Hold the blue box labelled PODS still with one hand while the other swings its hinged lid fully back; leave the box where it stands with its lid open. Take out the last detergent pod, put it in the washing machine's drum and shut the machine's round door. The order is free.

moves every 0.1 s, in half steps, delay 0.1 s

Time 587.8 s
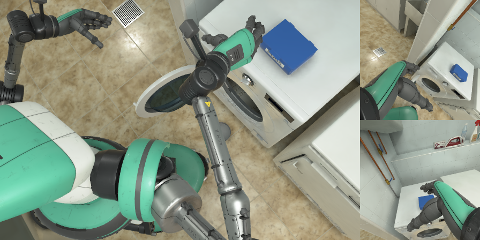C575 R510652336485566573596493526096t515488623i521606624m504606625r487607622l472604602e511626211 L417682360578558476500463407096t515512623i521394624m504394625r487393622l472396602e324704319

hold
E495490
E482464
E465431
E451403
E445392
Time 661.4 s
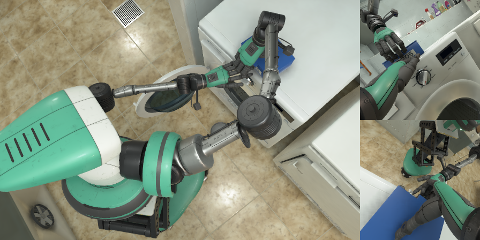C575 R537753359523596518422529444096t535469613i523580605m505584611r487579606l469583607e528684288 L518781350562577512425563480028t556396574i527360601m504347602r482355597l460377585e388747327

Rt479499498l500503500
R503502500501500498500t484500499
R510502500504500495500t497500500l500502500
R518502503505500494500t505500501l500502500
R521500509505500494500t510499500l500502500
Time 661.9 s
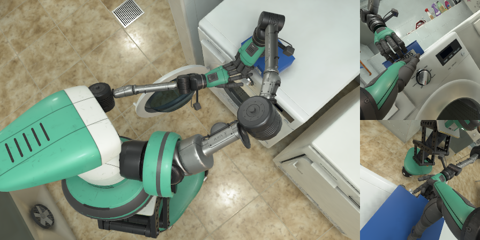C575 R538753359524595520423531444096t510469614i523580605m505584611r487579606l469587607e529684288 L518781350562577511425563480028t556396574i527359601m504347602r482355597l460377585e388747327

R519498512504500495500t505499500l500502500
R517498511l500502500
R514500508t499499499l500502500
R508498506l500502500
R503498502l500503500
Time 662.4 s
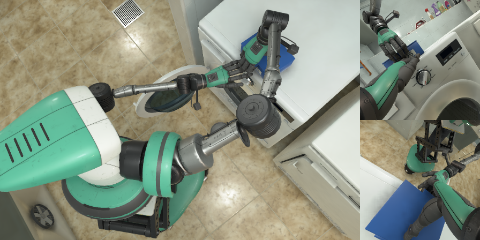C575 R543753361527594522424535445096t518470615i523580605m505584611r487579606l469590607e528684289 L518781350562577512425563480028t556396574i527359601m504347602r482355597l460377585e388747327

hold
Rl500503499
R500500500l500504498
hold
Rl500502500
hold
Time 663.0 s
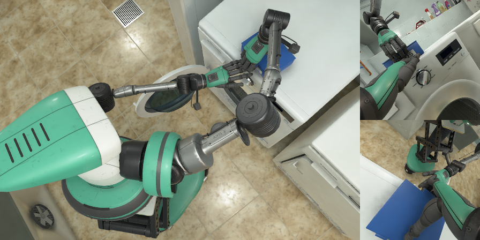C575 R543753362527594522424535445096t518469614i523580605m505584611r487579606l469596605e528684290 L518781350562577511425563480028t556396574i527359601m504347602r482355597l460377585e388747327

R500498500499500502500l500501500 L500500497
R500496500496500505500l499504498 L496498495506502499500
R502494501493500510500 L493496492508502499500
R502496501488500516500 L490496493506502495500
R500498503487500517500 L492498491503502492500
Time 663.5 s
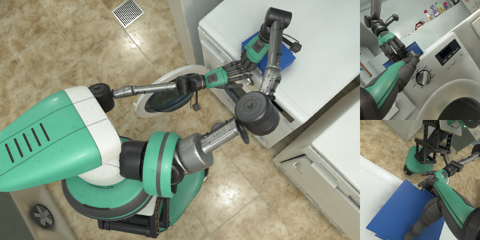C575 R544753362524595520423531444096t518469614i523580605m505584611r487579606l468600604e527685292 L518781349563577513425564483028t556396574i527359601m504347602r482355597l460377585e387748327

R499500502490500513500 L494498495503500490500
R495504496495500506500t500501501 L496496495502500491500
R490506493t504501501
R487506490t505502502 L501496498
R486506489t505503502 L502498501
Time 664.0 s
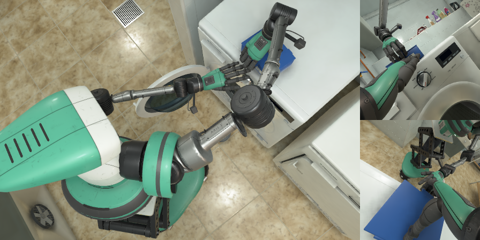C575 R542752362516598514421522443096t519467613i523580605m505584611r487578606l468601604e525687296 L516780348568572515429569485028t556396574i527359600m504347602r482355597l460377585e384753324

R489504489t504504502 L503498502
R493504490t499505503 L506500502
R496506492
hold
L500500503
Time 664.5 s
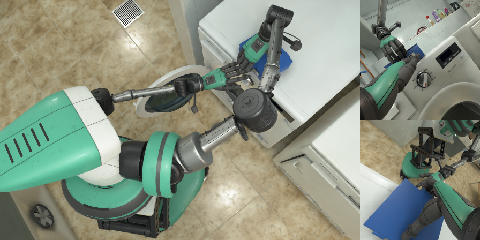C575 R540752360517597515421522442096t523469614i523581605m505584611r487579606l468601604e526686294 L517780348568572515429569485028t556396574i527359600m504347602r482355597l460377585e385753324

hold
hold
R498506496495500506500 L503500502500504500500
R498508496494500508500 L504500508500508500500
R498508496494500511500 L504500511498506503500
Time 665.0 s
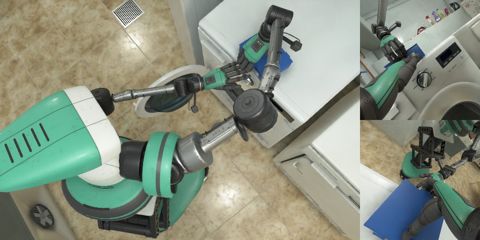C575 R540752360517597514421522443096t523469614i523581605m505584611r487579606l468601604e526686294 L517780348568572514429569486028t556396574i527359600m504347602r482355597l460377585e386752325

R498506496494500511500t494499499l505501499 L504502508496502505500
R496506495491500511500t491499499 L505504504495500506500
R496504495490500513500t488501499 L508506503497500508500
R497500498492498514500l501500500 L506506505496500509500
R496498499493498512500t492504502 L508508503m498502502r499502502
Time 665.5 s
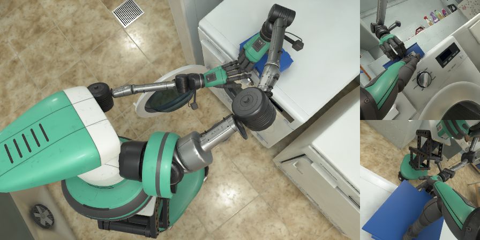C575 R540752359513598512420518442096t520466612i523580605m505584611r487578606l472602603e526687295 L518780350567573511428568487029t556396574i527359600m506345600r483354596l460377585e387747328

R494500498493498510500t500506505 L505506504494498508500m497502503
R494502498 Lm497502503r498503504
hold
Rt494503502 L503506502m496503504r497503504
Rt490504501 Lr497505505
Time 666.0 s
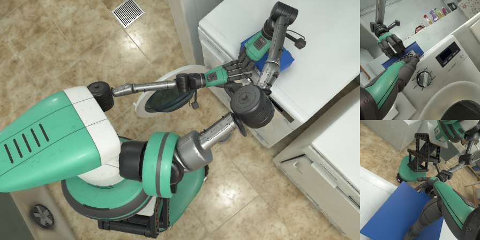C575 R540751360510599511420514442096t519468613i523581606m505584611r487579606l472602603e525687297 L518780350566574510427567486030t556396574i527359600m506344600r484353595l460377585e388746328

Rt488505502 Lm495503503
Rt489508503 Lr497505506
Rt495510505 Lm497502502r498503504
Rt503511507 Li500500499m499502502r501500500
R498504499499500502500t522521511i500494497m500493497r500493497l500493503
